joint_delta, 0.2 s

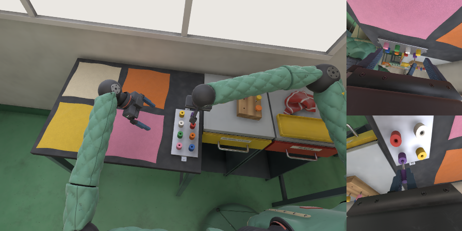R joints 108 -2 -92 94 -92 94 -67, 656 295 941, 33 -10 -94, 31 95 0, 13. L joints 95 81 -83 99 138 -98 -81, 631 516 963, -22 -67 -70, 95 -31 0, 110. Torso joints 451. Base. Camera 196 549 1709, 49 -16 -86, -19 -98 7

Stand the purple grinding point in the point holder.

R497500497503497497503496 B500500500
